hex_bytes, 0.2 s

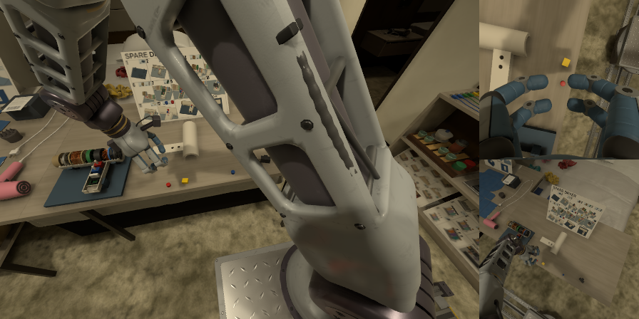R -245 428 343, 27 95 13, 42 0 -91, 23, tips 19 -21 130, 18 19 130, -18 18 130, -18 -18 129. Base. Camera 559, 0 78 63, 100 0 0

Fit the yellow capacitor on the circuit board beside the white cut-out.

8CF8789437AC66B9A3CD080080080080082B8148008258118007CA813800800800
